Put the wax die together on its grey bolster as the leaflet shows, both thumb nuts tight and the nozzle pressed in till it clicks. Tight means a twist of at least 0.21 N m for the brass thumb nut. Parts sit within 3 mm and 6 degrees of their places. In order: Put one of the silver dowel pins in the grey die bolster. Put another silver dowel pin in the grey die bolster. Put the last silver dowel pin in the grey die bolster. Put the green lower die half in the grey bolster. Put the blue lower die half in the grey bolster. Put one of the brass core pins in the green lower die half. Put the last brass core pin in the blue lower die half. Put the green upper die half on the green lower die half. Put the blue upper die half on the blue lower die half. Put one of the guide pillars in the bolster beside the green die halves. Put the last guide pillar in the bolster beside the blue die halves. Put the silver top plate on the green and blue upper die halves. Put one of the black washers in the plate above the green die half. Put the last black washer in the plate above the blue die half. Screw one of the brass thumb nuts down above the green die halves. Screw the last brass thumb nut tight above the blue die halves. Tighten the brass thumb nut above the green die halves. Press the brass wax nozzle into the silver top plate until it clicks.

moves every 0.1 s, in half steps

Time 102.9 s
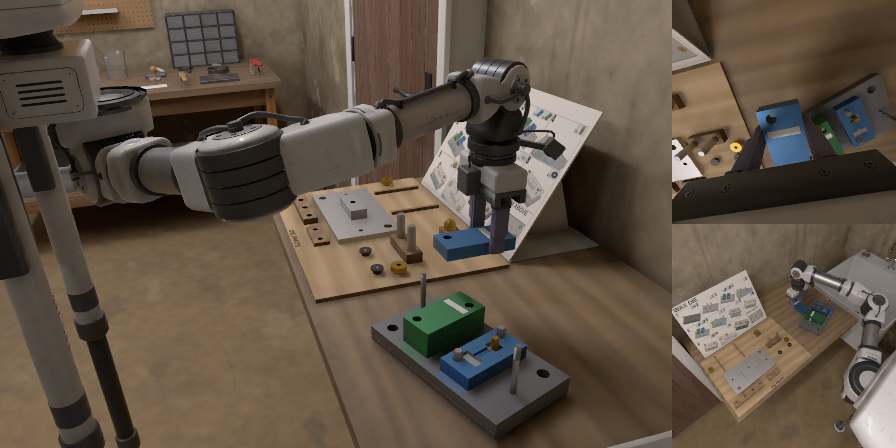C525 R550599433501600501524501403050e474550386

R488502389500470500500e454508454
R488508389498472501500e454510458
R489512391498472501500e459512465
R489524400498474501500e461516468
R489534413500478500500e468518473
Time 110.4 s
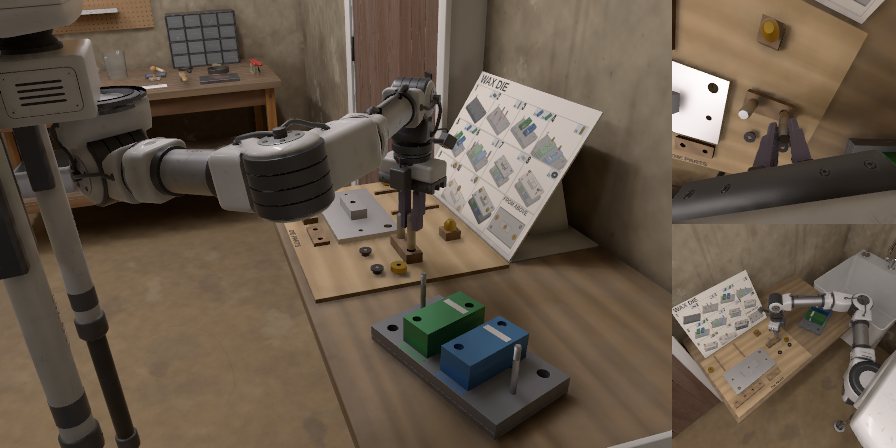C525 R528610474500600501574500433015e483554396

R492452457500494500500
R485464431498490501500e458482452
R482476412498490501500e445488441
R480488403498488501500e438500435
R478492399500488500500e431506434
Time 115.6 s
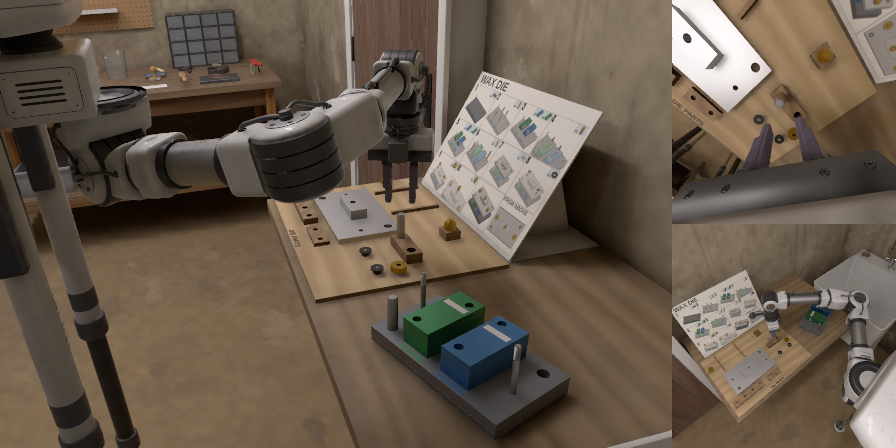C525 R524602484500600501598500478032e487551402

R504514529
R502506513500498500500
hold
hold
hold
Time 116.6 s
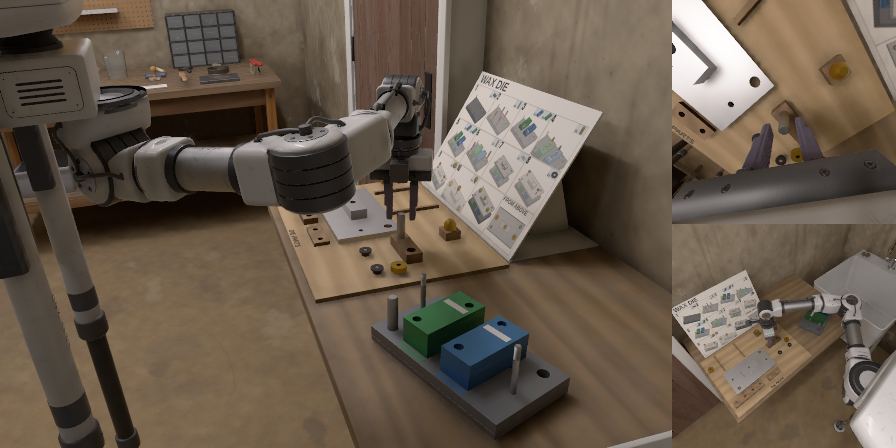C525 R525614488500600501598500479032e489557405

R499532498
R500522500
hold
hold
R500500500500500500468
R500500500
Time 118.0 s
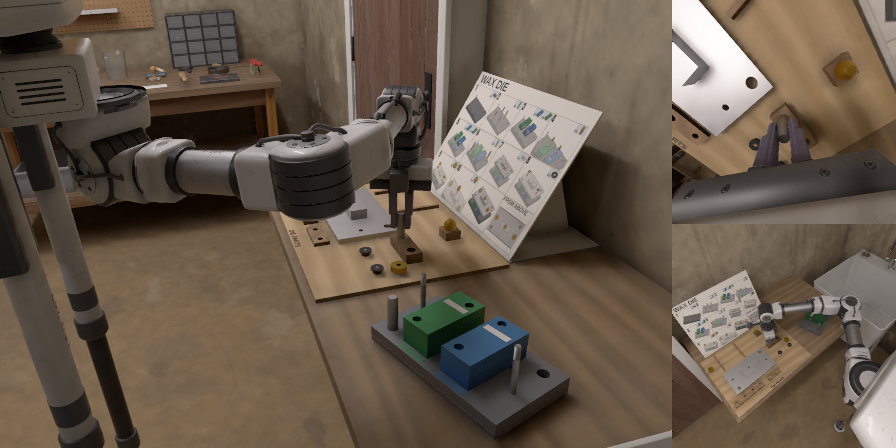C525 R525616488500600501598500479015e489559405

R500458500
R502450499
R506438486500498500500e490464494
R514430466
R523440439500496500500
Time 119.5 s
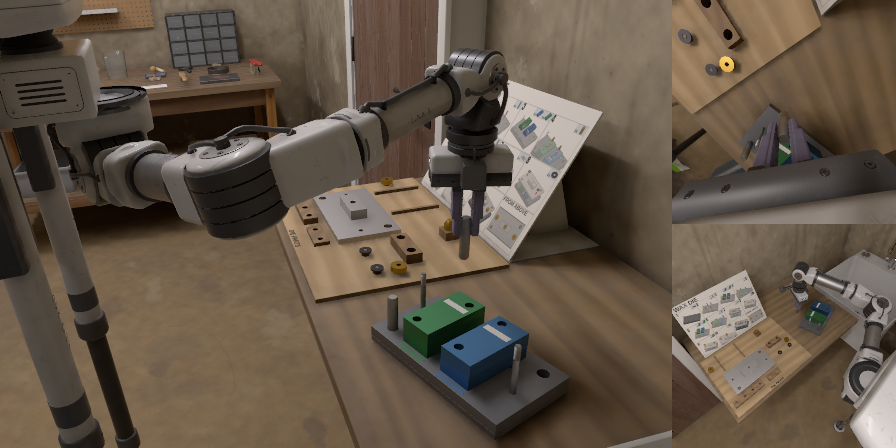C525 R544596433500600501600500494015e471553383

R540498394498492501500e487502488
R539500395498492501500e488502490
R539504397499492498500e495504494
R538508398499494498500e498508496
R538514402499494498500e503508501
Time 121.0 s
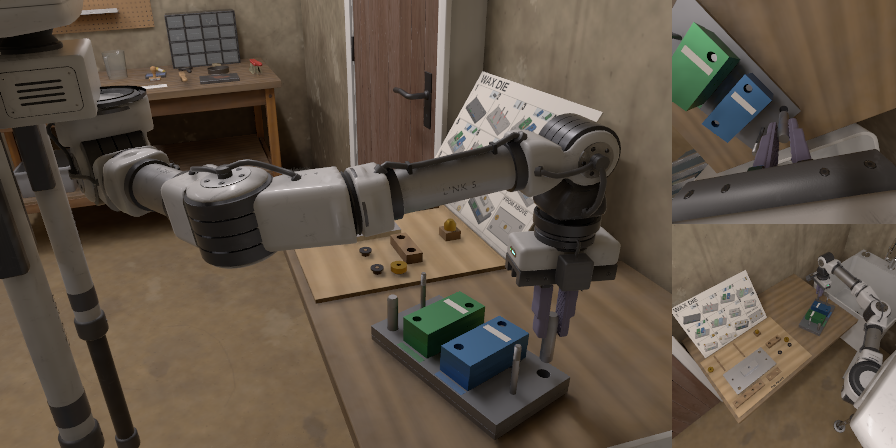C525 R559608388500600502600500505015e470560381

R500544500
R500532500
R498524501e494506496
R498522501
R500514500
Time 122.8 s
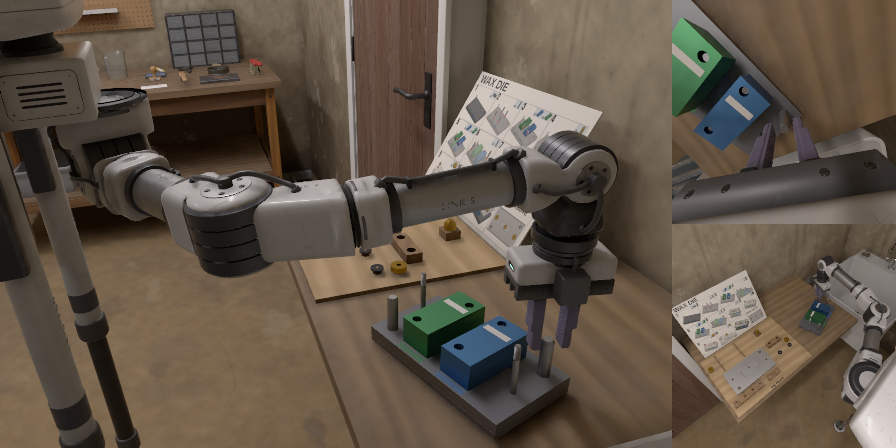C525 R559610388501600502600499505026e470562380

R491454522500498500500
R479460547e489476492
R467472573500496500500e485482488
R460482590500496500500e486490489
R455494601500496500500e489498492
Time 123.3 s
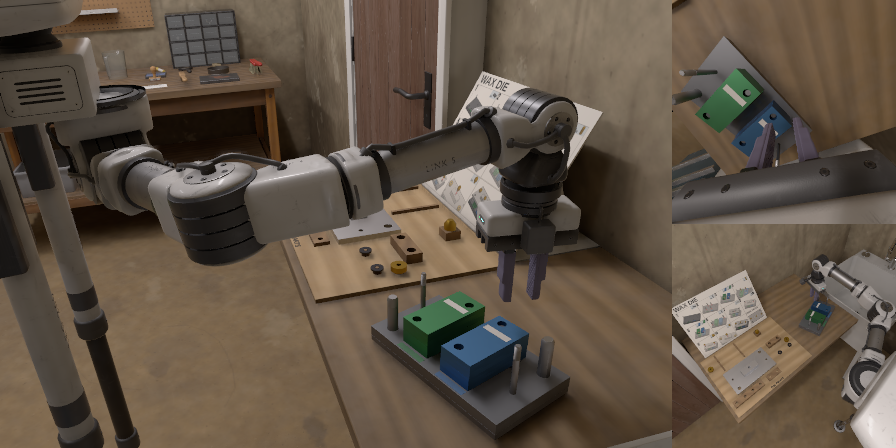C525 R552602405501600502600499507026e467558379

R454496604500496500530e496498497
R453498605501496502500e504500503
R452500608501496502500e508498507
R453500610501496502500e513496512
R453500607500494500500e520498517
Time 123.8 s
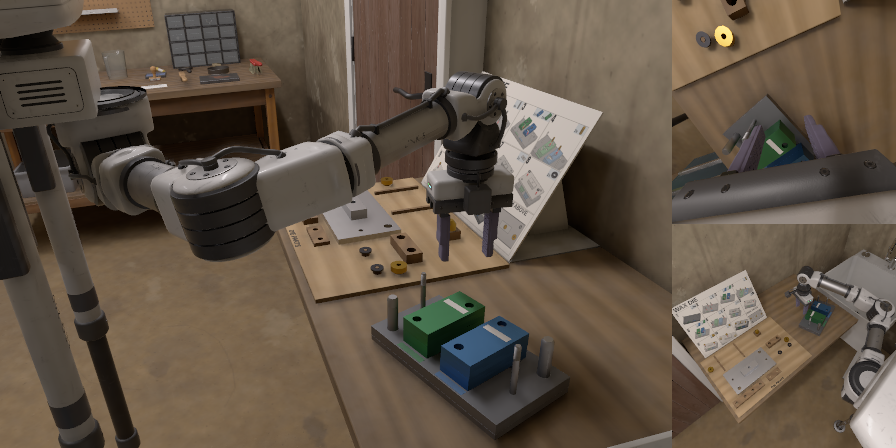C525 R541602432501600501599499511056e468557379

R453500607e524498521
R452500608500496500500e530498527
R452502608501496502500e532496531
R453500607501494502500e533494535
R453500605500494500500e538490544
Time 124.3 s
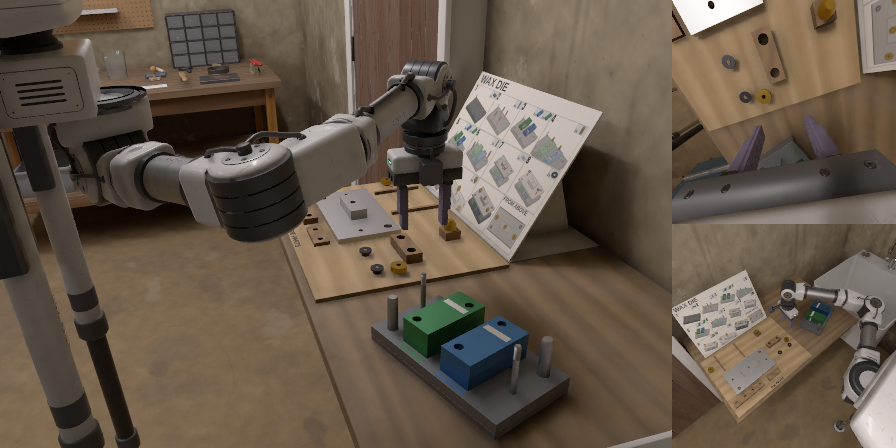C525 R529602460501600501599499515056e476556387

R453500605500494500500e541492549
R453500607e542490555
R453500607501496502500e543490563
R452500608500494500500e543492568
R453500605e543492575
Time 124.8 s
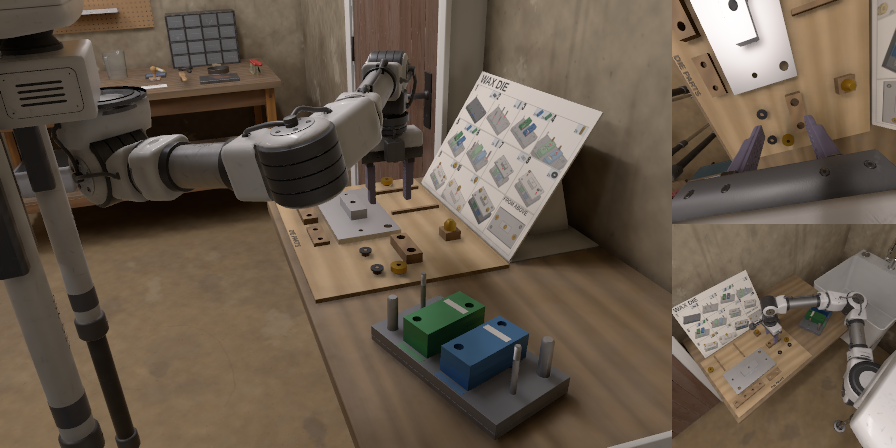C525 R518602488501600501598499520056e487553402

R453502605500496500500e540494578
R453504605501496502500e537496582
R454508604503494501500e533496586
R456514599502496499500
R460526592500496500500
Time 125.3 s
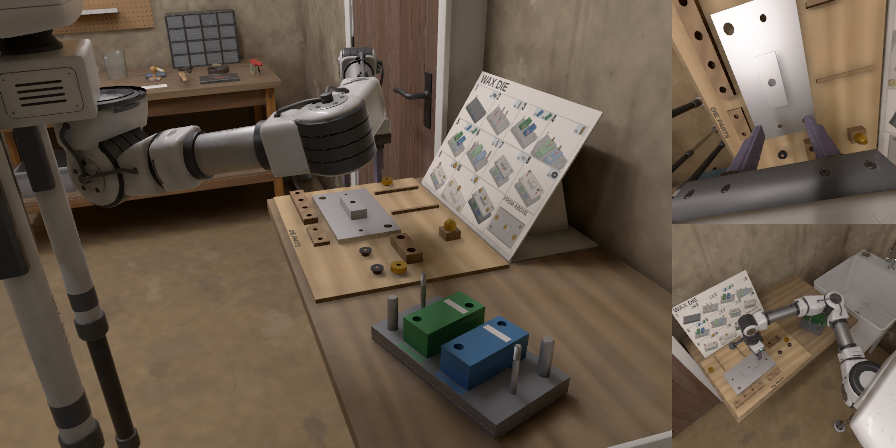C525 R506604515501600501597499523056e496552423

R463536582500496500500
R476540555e512516550
R489536526e506512524
R497522508e502506504
Re501504502
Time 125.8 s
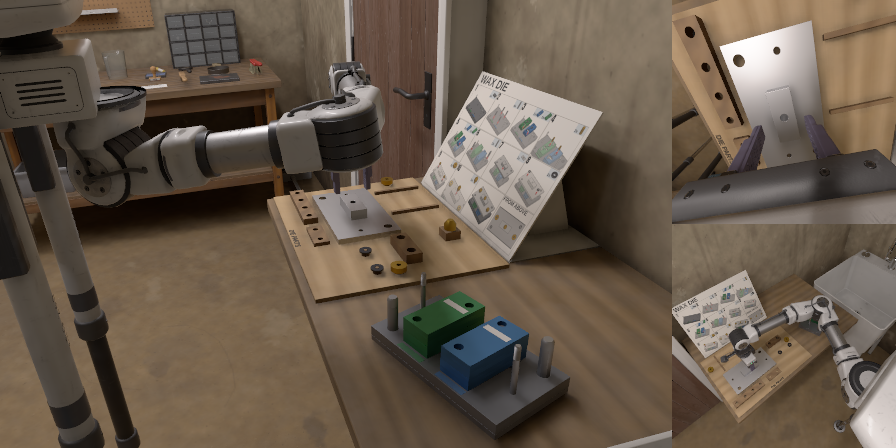C525 R502613525500600501597499524056e500555435

hold
hold
R500524500
R501546502499500503500
R501558502
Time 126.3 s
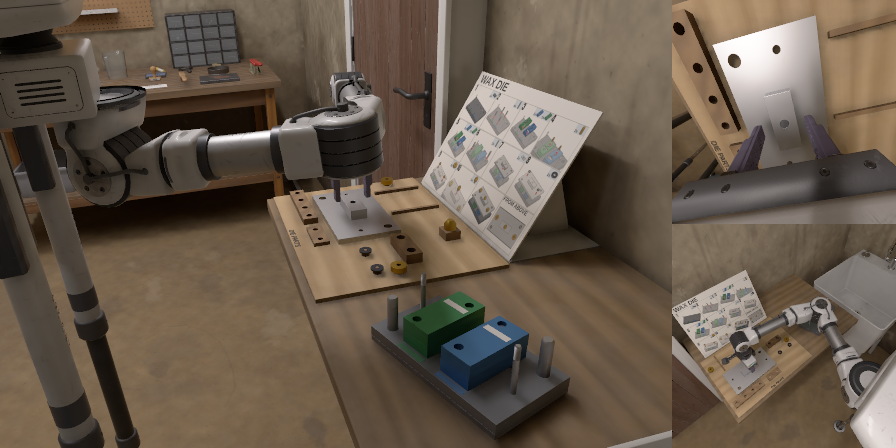C525 R503619525499600500597501524056e500558435

R500552500
R497534499e501514497
Re500502500
hold
R500500500500500500460
R502500499500500500460
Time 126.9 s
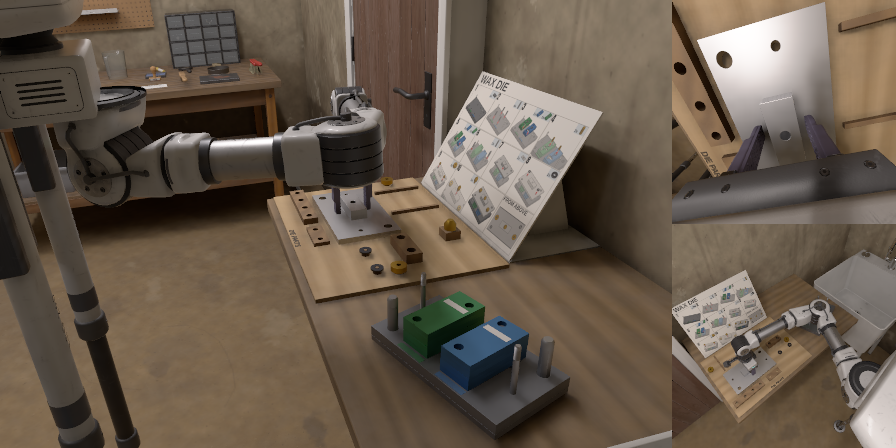C525 R502624525499600500597501525056e500562436

R502500499500500500460
hold
hold
R498500501500500500460
R498500501
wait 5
R498486501
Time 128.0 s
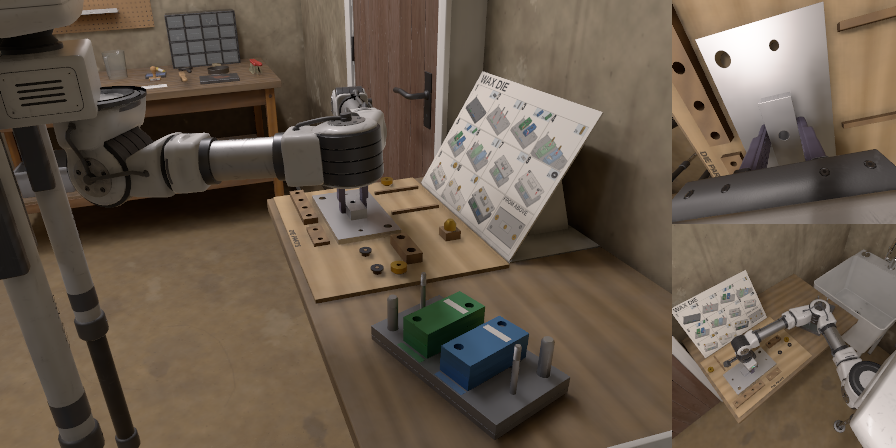C525 R503624525499600500597500525036e500562435

R500468500
R501438497e496464493
R504414491502498499500
R509396478
R513398460500498500500
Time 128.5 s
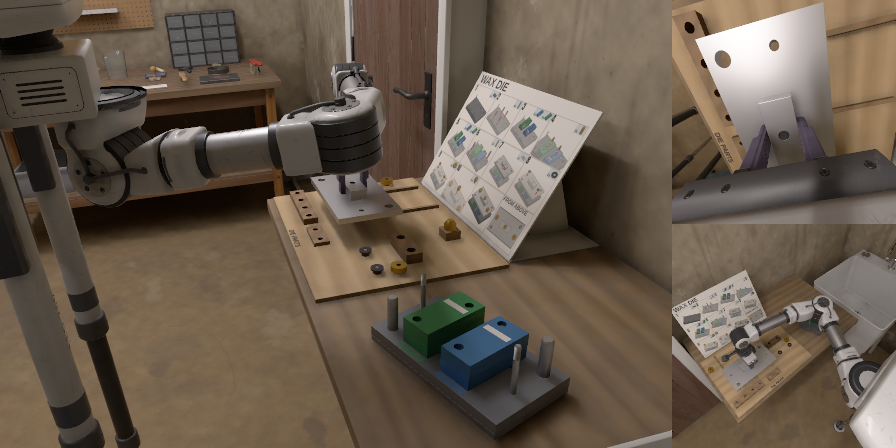C525 R503610523499600501597501526036e499555433

R520414438500496500500e483464444
R525434418500494500500e477476424
R531454401499492498500e472486413
R531472394499492498500e466496407
R534484391500492500500e461504406
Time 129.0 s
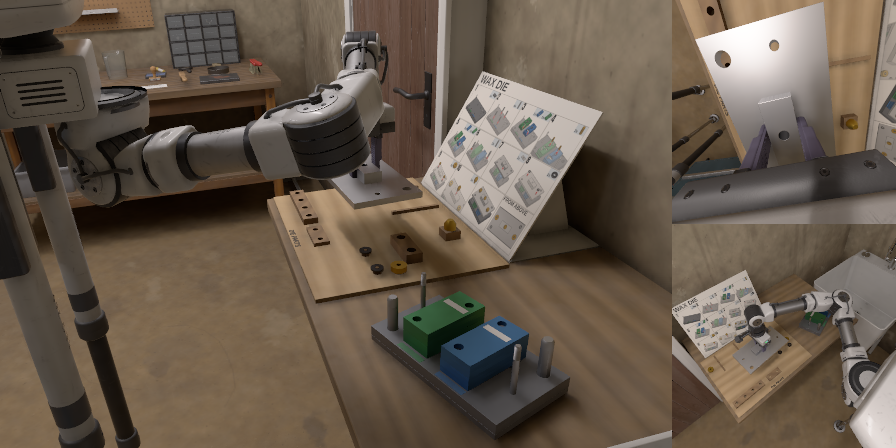C525 R509596502500600501595500532036e493550414

R534490386500494500500e456514406
R534492386500494500500e453514412
R532494387500492500500e449512418
R534492386500492500500e446510424
R534492386499492498500e440490430
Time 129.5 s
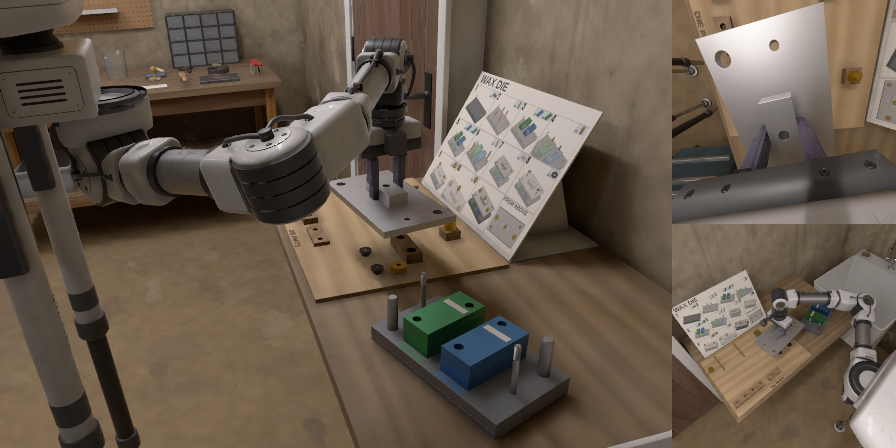C525 R517596472500600501592500539036e480554392

R534492386499492498500e436476436
R532492387498492501500e440482443
R532492387498494501500e449502452
R535492388500494500500e451508457
R535492388499492498500e454508463
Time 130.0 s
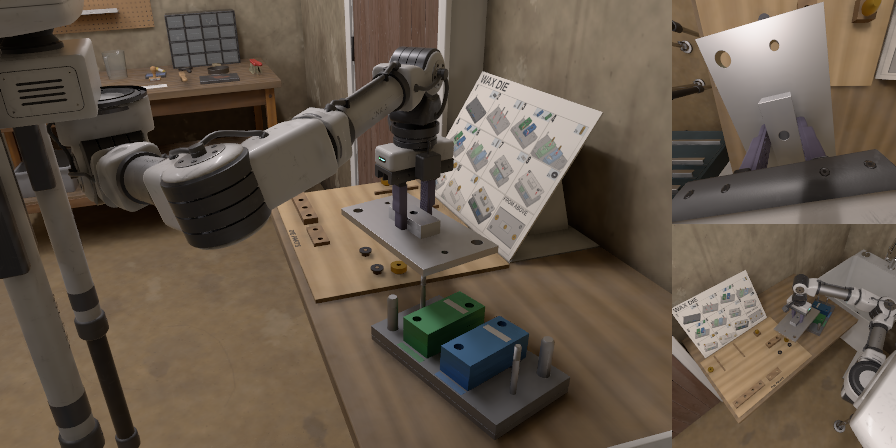C525 R526596443500600501589500546036e465553378

R532492387499492498500e459510469
R531492390499494498500e464510473
R532494392500494500500e469504480
R532496396500492500500e477504485
R529498402498494501500e484502490
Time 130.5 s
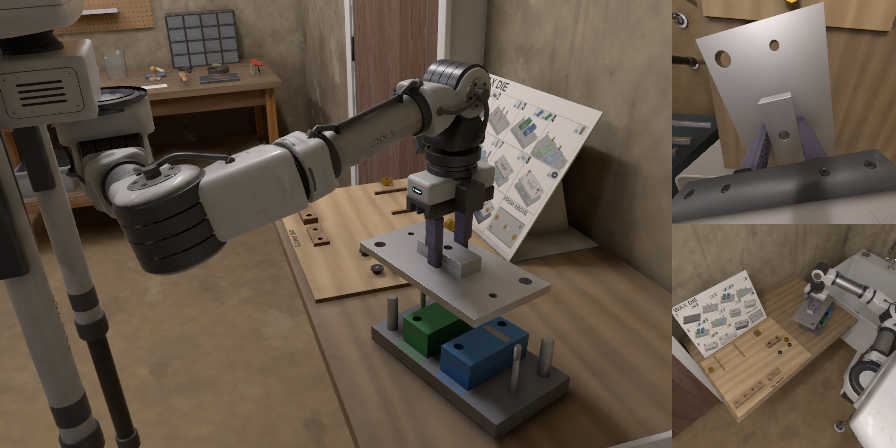C525 R533596414500600501585499553036e456556371

R523500426497496499500e490502494
R516500452499498498500e494500496
R507496478e496502497
hold
hold
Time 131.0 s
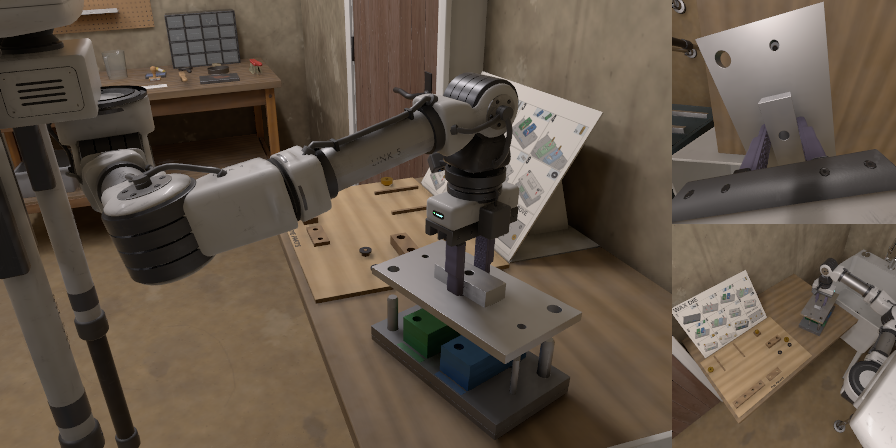C525 R537597402501600501584499554036e454557370

hold
hold
R500492500
R498498501
R498510501498498501500
R496518502
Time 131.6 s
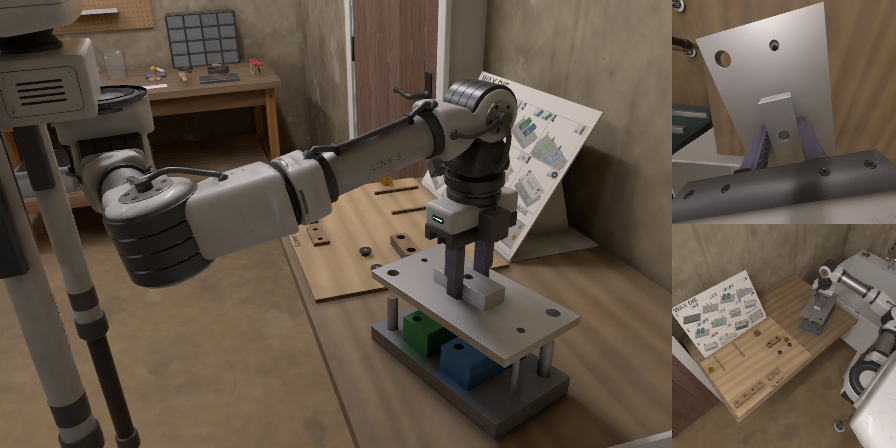C525 R537600402500600500583500555036e454558370

R498518501e496508497
R498516501e494506496
R498514501e500506500
R498514501e496510497
R500514500e496508497
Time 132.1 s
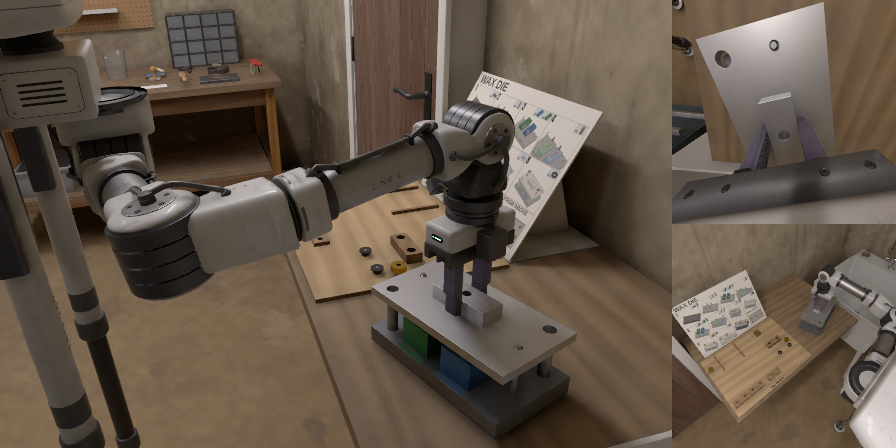C525 R536606402500600500583500555036e454561370

R497514499e496508497
R497516499e500510500
R500510500e500506500
R500500500
hold
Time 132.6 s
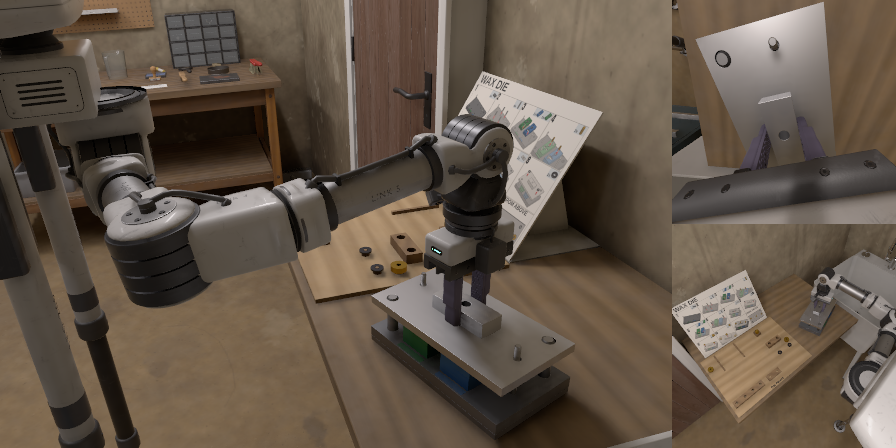C525 R536610402500600500583499555036e453563369

hold
hold
R500504500500500500514
R500504500500500500512
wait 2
R498494501
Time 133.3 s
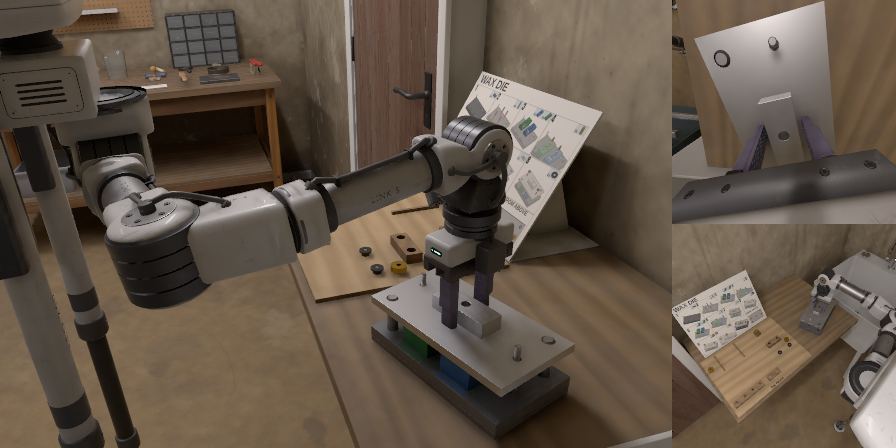C525 R536610402500600500583499555048e453564369

R500480500
R498464501
R497454504e505470504
R491456522
R480462553
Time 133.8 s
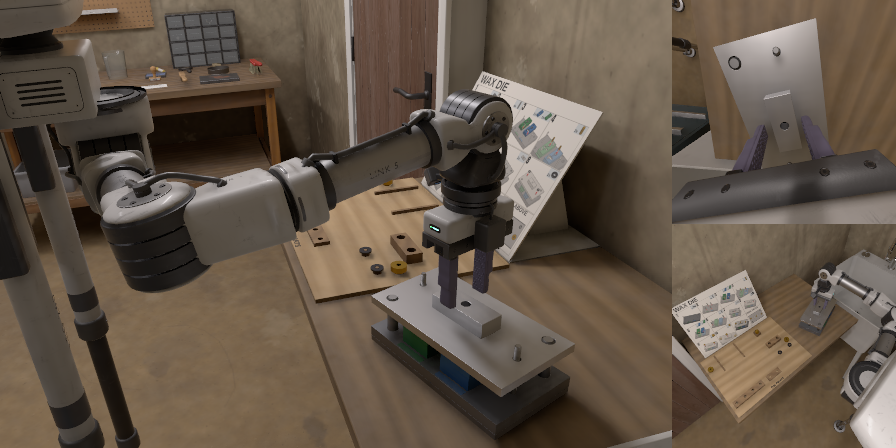C525 R536601404500600500584499555048e454559370

R469474581e511484508
R461484596e514484511
R458490602e521488514
R457496605e523494515
R458498607e531494520
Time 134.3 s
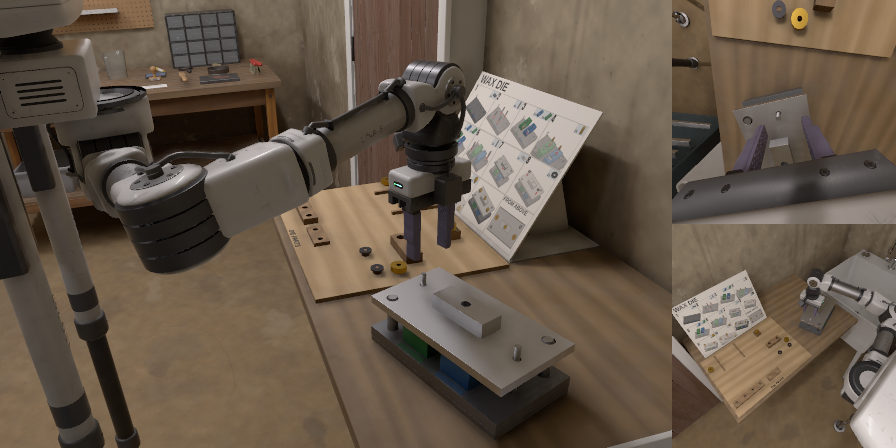C525 R527597428501600500583499555048e458555373

R456500608e535492525
R456500608e541490531
R456502608e546490537
R456506608501502502500e548490541
R457512605e550494546
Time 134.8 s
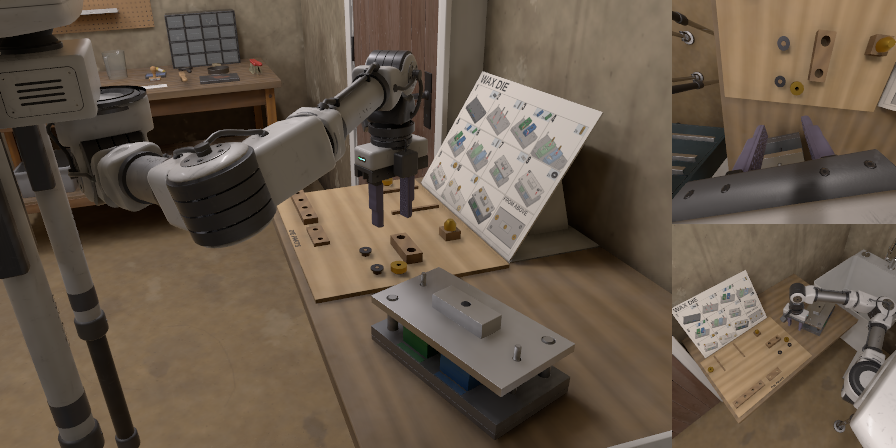C525 R516598456500600500584500555048e469553381

R461524599503500501492e550502549
R463538591e547508548
R469556576e541520542
R476574559e534528536
R483574538
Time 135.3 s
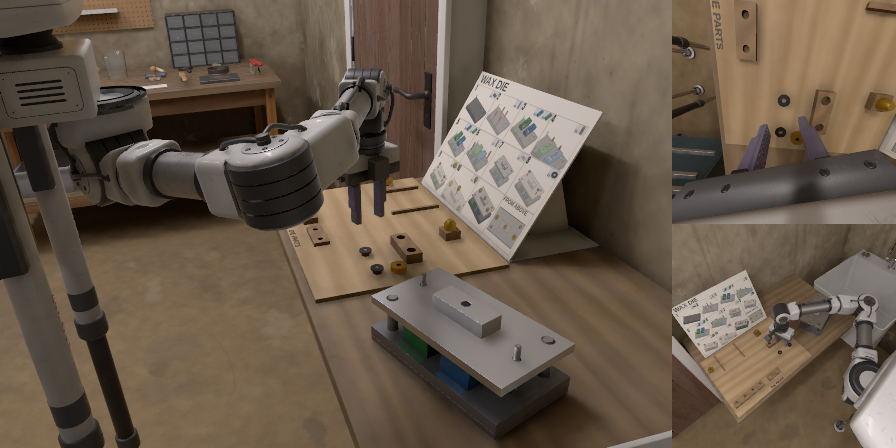C525 R508610478500600500584500555040e481556392

R491558518
R498534505
R501516502
R500504500
hold
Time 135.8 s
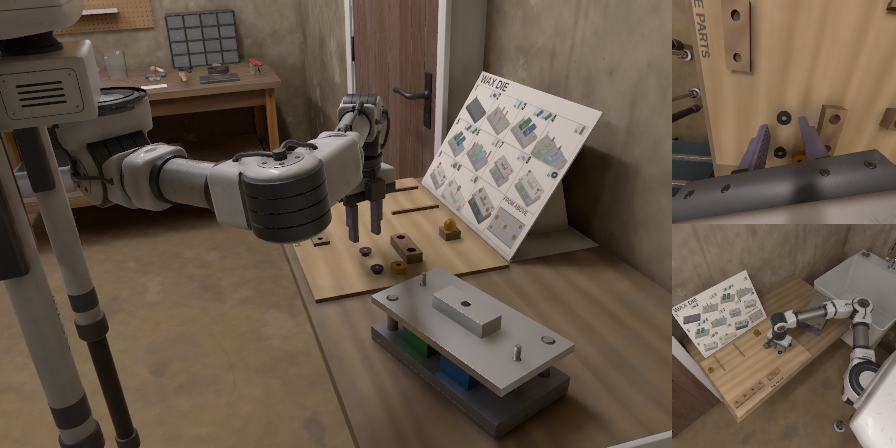C525 R507618481500600501584500555040e482560394

hold
hold
R500524500
R498546501499500498500
R498544501
R501524502
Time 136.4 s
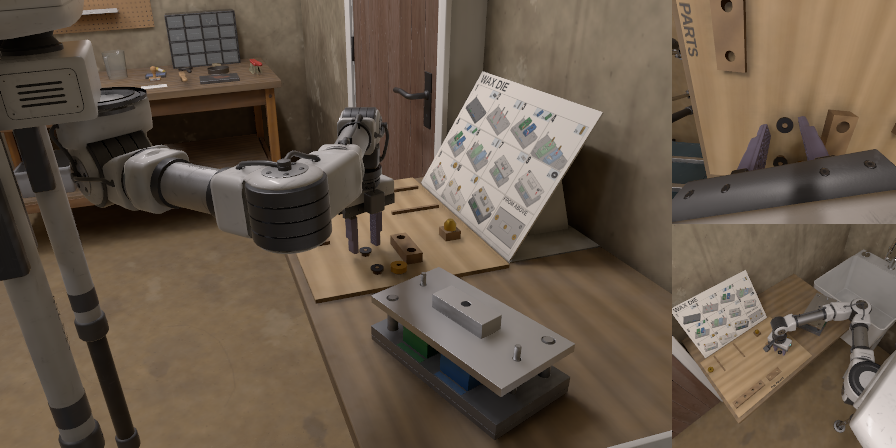C525 R507625481500600501584499554040e483564394

R500508500
R500502500
hold
R500500500500500500460
hold
hold
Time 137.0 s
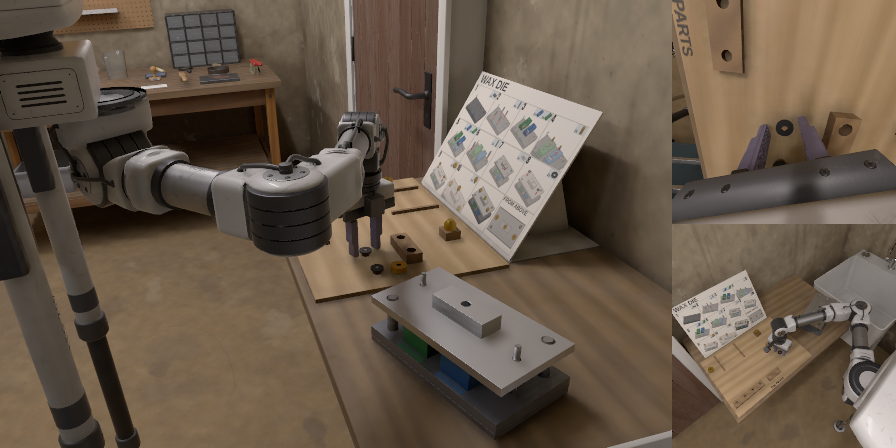C525 R507626481500600501584499554033e483565394

hold
hold
hold
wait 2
R500486500
R502472499e499478503
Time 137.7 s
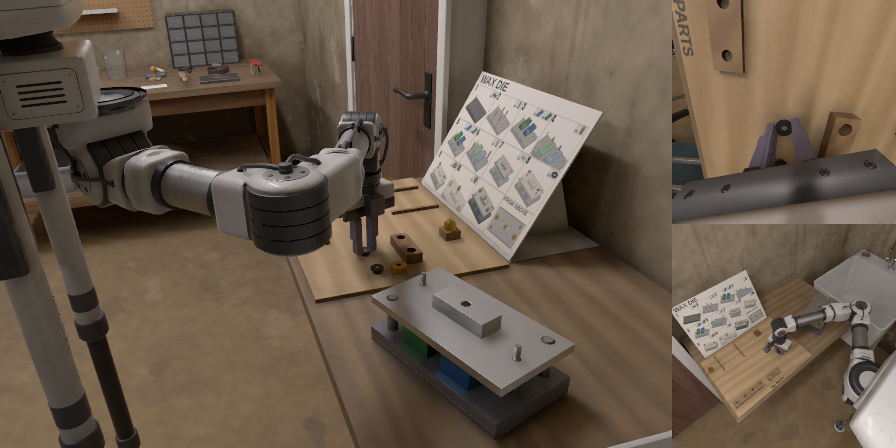C525 R507625481500600501584499554021e483564394

R501450497
R502434495
R507422483500498500500
R512420471498496501500e484460486
R518424452499494503500e472462472
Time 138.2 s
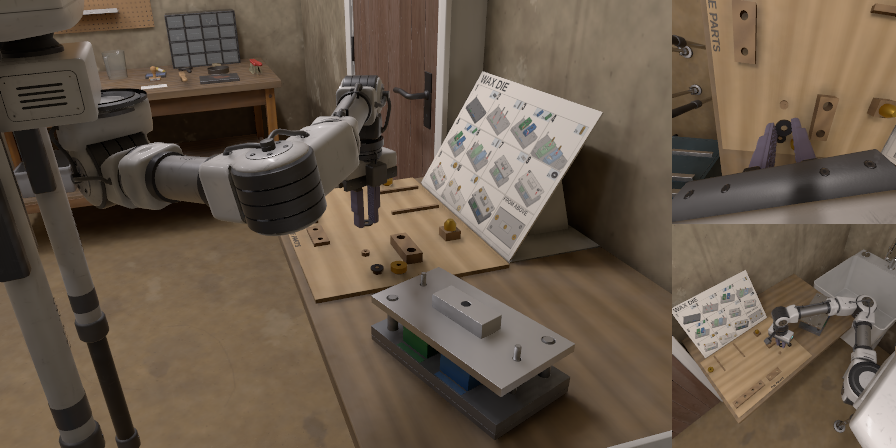C525 R508608477501600500583499556021e480556392

R524434436501492502500
R530454417500490500500
R533470407500488500500
R535484401498486501500e451508453
R537494400500486500500e451508457
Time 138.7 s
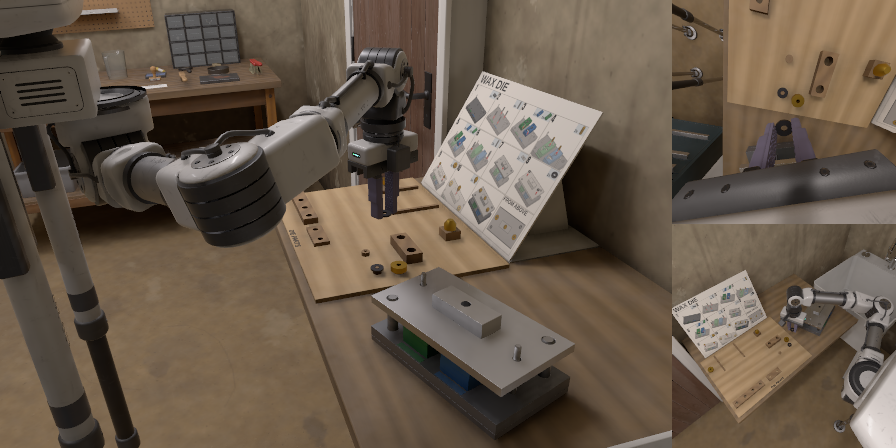C525 R515597456500600501577499564021e468554381

R538498398499486498500e450510458
R537500396499486498500e451494466
R536500399498486501500e451476471
R533500407498488501500e462482479
R524500429499490498500e474498484
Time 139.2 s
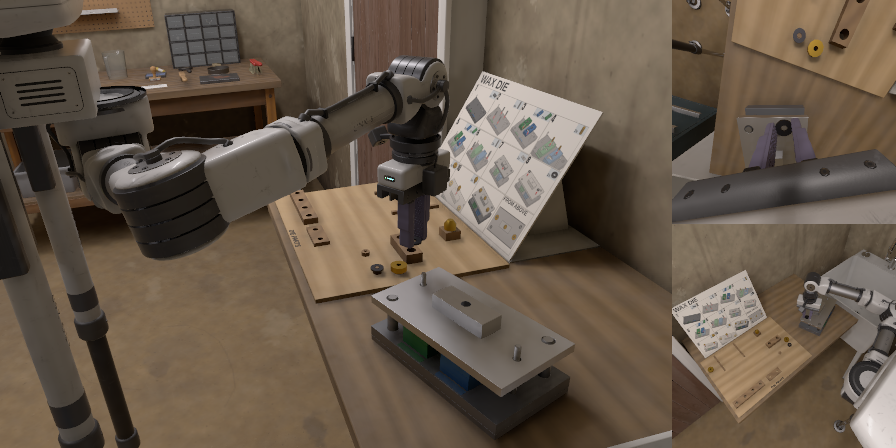C525 R524597430500600501569500573021e456552372

R518500455499494498500
R510500479
R502500495
hold
hold
R500516500
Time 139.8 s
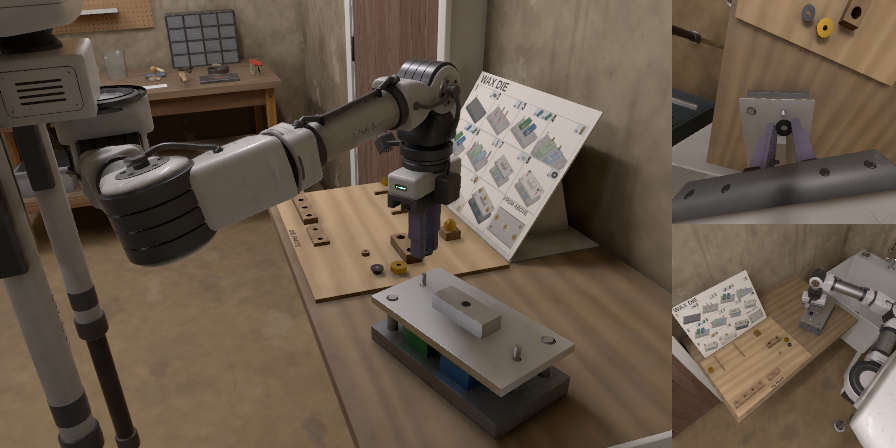C525 R526597424500600500567499574021e454553371

R499530498
R497540499
R498538501
R500530500
R500522500e496504497
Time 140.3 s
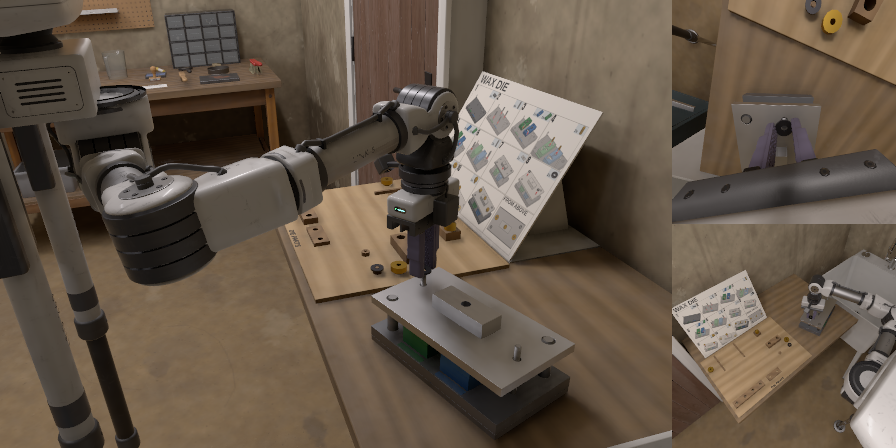C525 R525604424500600500567500574021e454558370

R500512500
hold
hold
R500508500
R500514500
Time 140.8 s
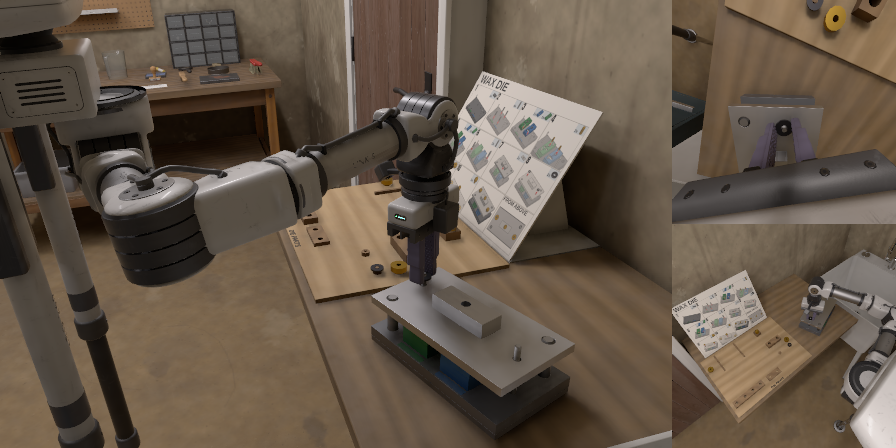C525 R525608424500600500567499574021e454558370

R500518500
R500516500500498500500
R500510500
R500504500
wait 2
R500502500500500500514
R500502500500500500512
hold
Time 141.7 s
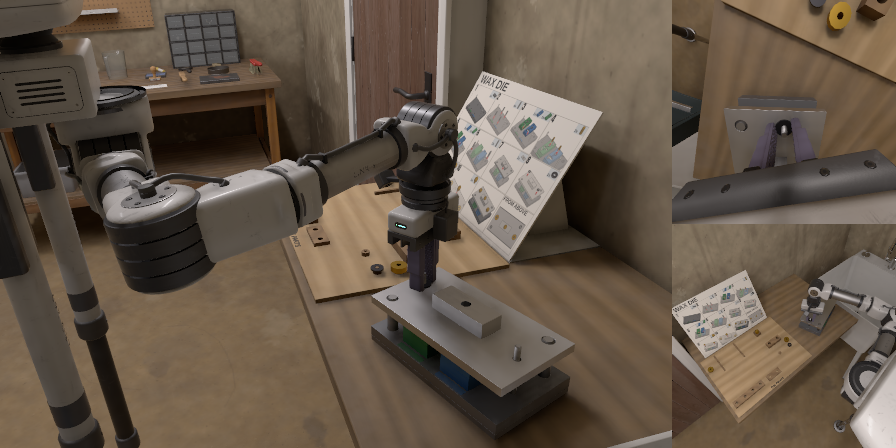C525 R525610424500600500566499575021e454560370

hold
hold
hold
R500494500
R500482500
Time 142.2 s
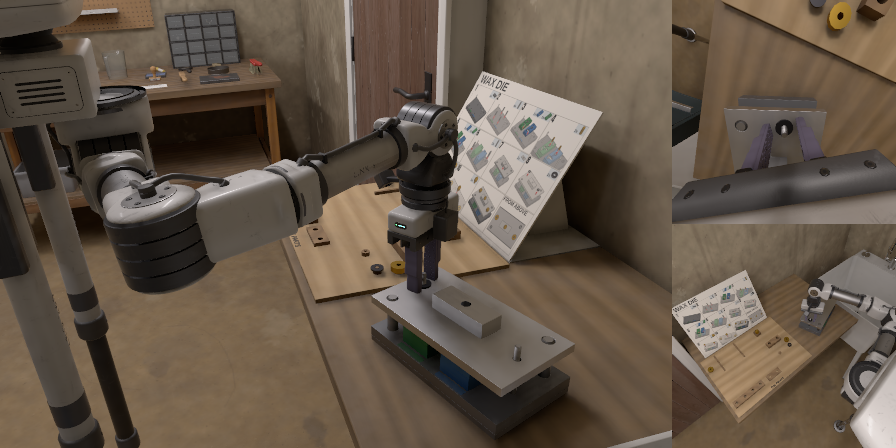C525 R525610424500600500566500575033e454560370

R495466512500498500500
R488454533500494500500
R477456561500490500500e519472515
R468470583500486500500e529476521
R463486595500482500500e536482527
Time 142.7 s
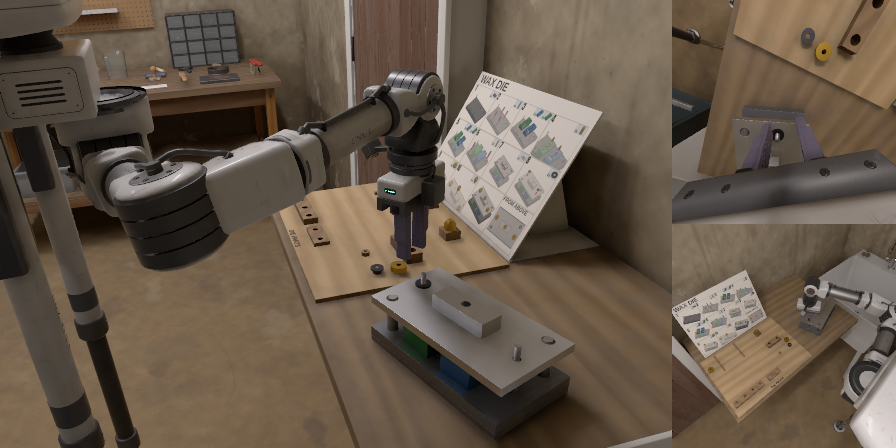C525 R521600435501600500561499579033e458554373

R461498600500480500500e542492530
R462514598501482502507e547500535
R464530592501482502500e547510535
R471552575500486500500e540518529
R479572556500490500500e531530520
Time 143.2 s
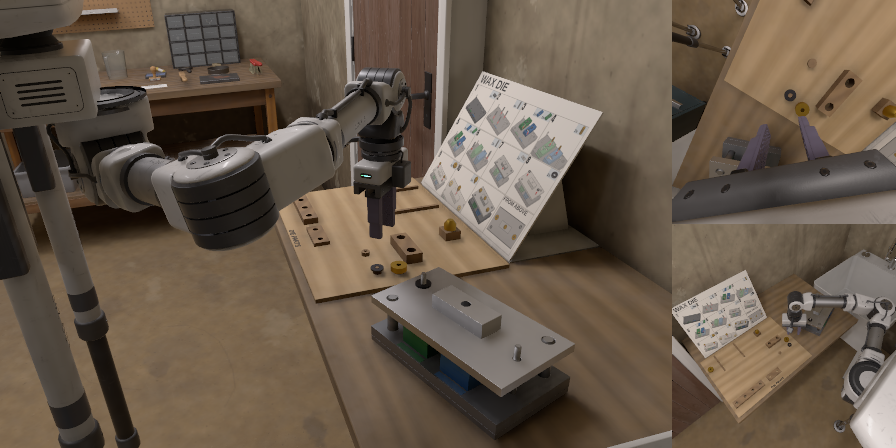C525 R513606459500600500548500588040e469555381

R486572534503494501500
R492556515
R497534504
R500514500
hold
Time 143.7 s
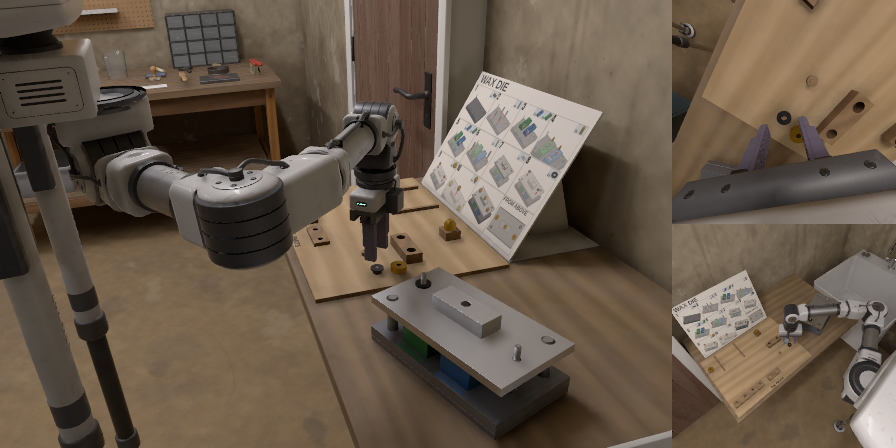C525 R511618464500600501546499589040e472561382

hold
R500524500499500498500
R500546500
R498544501
R499524498
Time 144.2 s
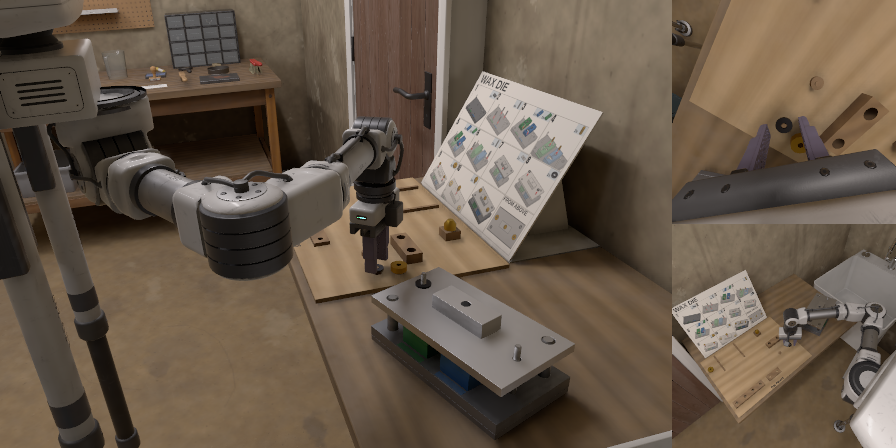C525 R511625464500600501546499589040e472565382

R499510498
hold
hold
R500498500500498500460
hold
